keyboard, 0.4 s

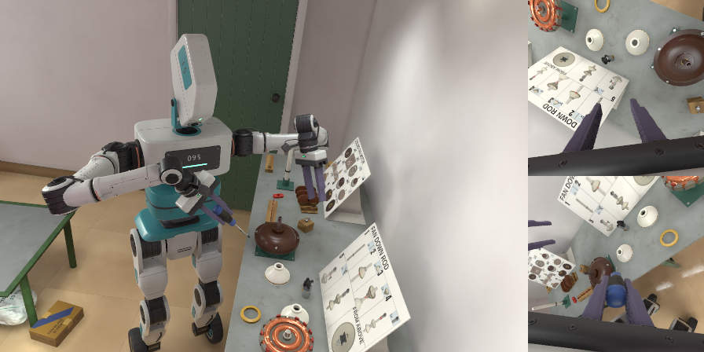R -43 720 1019, 58 75 32, -55 65 -52, 29. L 266 704 1166, 29 91 -29, -43 39 81, 55. Base. Camera 1024, 5 48 87, 99 -11 0

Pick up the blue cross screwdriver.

R> x29 B 0 0 0.6
